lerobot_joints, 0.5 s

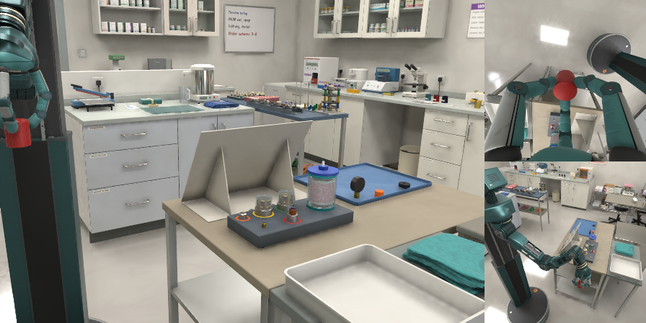R joints -19 50 90 -12 -102 -168, 603 152 369, 0 0 -100, -100 0 0, 33, tips 0 -25 152, 21 12 152, -22 13 152. Torso joints 830. Base. Camera 1432 383 508, -94 21 -26, 21 98 1
{"j1.pos": -18.6, "j2.pos": 49.9, "j3.pos": 90.4, "j4.pos": -11.8, "j5.pos": -101.7, "j6.pos": -168.1, "grip.pos": 22, "thumb_x.pos": 0.0, "thumb_y.pos": -24.7, "thumb_z.pos": 151.8, "index_x.pos": 21.2, "index_y.pos": 12.2, "index_z.pos": 151.6, "middle_x.pos": -22.0, "middle_y.pos": 12.7, "middle_z.pos": 151.8, "t1.pos": 829.9, "forward.pos": 0.0, "left.pos": 0.0, "turn_left.pos": 0.0}

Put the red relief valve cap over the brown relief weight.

{"j1.pos": -18.7, "j2.pos": 49.8, "j3.pos": 90.6, "j4.pos": -11.9, "j5.pos": -101.8, "j6.pos": -168.0, "grip.pos": 12, "thumb_x.pos": 0.0, "thumb_y.pos": -10.9, "thumb_z.pos": 145.8, "index_x.pos": 3.4, "index_y.pos": 0.3, "index_z.pos": 142.2, "middle_x.pos": -6.0, "middle_y.pos": -0.3, "middle_z.pos": 142.8, "t1.pos": 829.9, "forward.pos": 88.5, "left.pos": 14.1, "turn_left.pos": 18.7}
